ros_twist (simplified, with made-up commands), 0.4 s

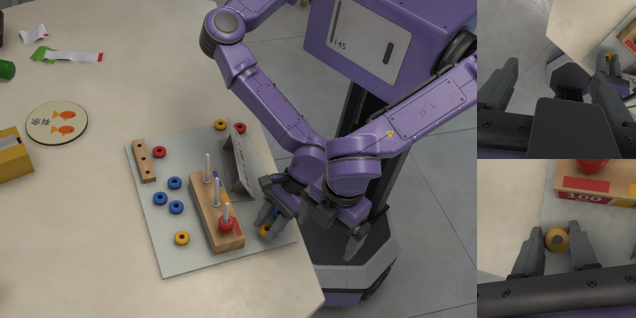R 503 77 45, 50 -7 -87, -14 -99 0, 32. L 550 240 265, 0 0 -100, 0 -100 0, 94. Base. Camera 1068 460 1098, -49 -41 -77, -70 71 6

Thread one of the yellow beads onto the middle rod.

right_twist: {linear: {x: 0.026, y: -0.077, z: 0.191}, angular: {x: 0.00, y: 0.00, z: 0.00}}
right_gripper: {position: 0.022}
left_twist: {linear: {x: 0.000, y: 0.000, z: 0.000}, angular: {x: 0.00, y: 0.00, z: 0.00}}
left_gripper: {position: 0.094}
cmd_vel: {linear: {x: 0.000, y: 0.000}, angular: {z: 0.000}}
